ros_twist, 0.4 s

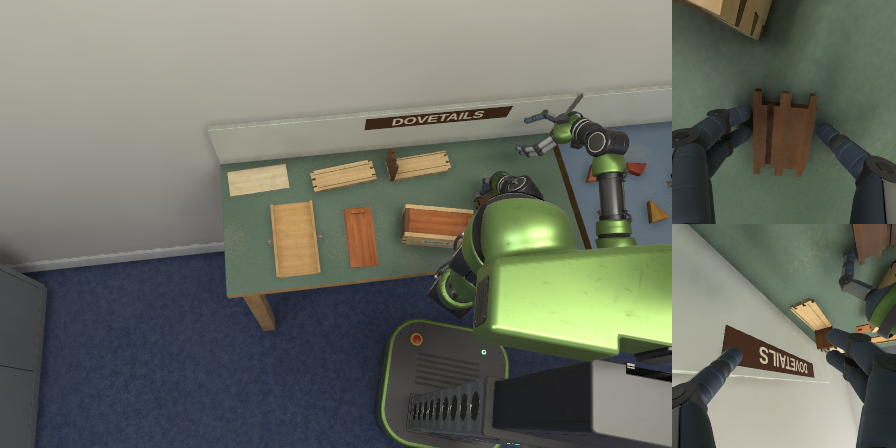R 644 20 1033, 11 69 -72, -99 14 -2, 83, tips 0 -51 146, 12 50 147, -12 50 147. L 493 63 859, 0 0 -100, 92 39 0, 65, tips 0 42 146, 12 -41 147, -12 -41 147. Base. Camera -206 460 2256, 36 3 -93, 18 -98 3

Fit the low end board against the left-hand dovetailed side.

right_twist: {linear: {x: 0.000, y: 0.000, z: 0.000}, angular: {x: 0.00, y: 0.00, z: 0.00}}
right_gripper: {position: 0.084}
right_thumb: {thumb_x: 0.000, thumb_y: 0.000, thumb_z: 0.000}
right_index: {index_x: 0.000, index_y: 0.000, index_z: 0.000}
right_middle: {middle_x: 0.000, middle_y: 0.000, middle_z: 0.000}
left_twist: {linear: {x: 0.000, y: 0.000, z: 0.000}, angular: {x: 0.00, y: 0.00, z: 0.00}}
left_gripper: {position: 0.039}
left_thumb: {thumb_x: 0.000, thumb_y: -0.046, thumb_z: -0.014}
left_index: {index_x: 0.000, index_y: 0.029, index_z: -0.010}
left_middle: {middle_x: 0.000, middle_y: 0.028, middle_z: -0.009}
cmd_vel: {linear: {x: 0.000, y: 0.000}, angular: {z: 0.000}}
